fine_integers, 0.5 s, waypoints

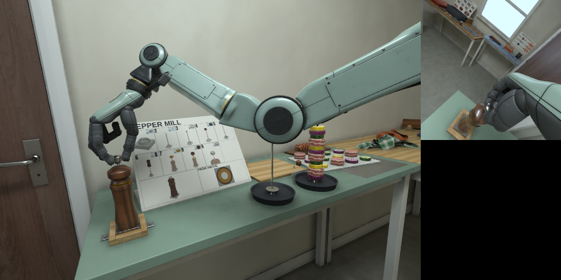R 810 133 205, 0 1 -100, 63 78 1, 13, tips 20 41 148, 31 75 149, 8 73 149, -13 52 67. Base. Camera 404 488 325, 40 -90 -19, -92 -39 -6
81041,13259,20544,-10531,-29592,-94,1331,1955,4114,14796,3109,7454,14920,757,7256,14888,-1337,5212,6725,0,0,0

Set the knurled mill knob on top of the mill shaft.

81005,13270,19850,-13433,-28386,-39,0,2305,7231,13507,2809,5754,14320,739,5825,14215,-1335,5216,6717,-3,2,0
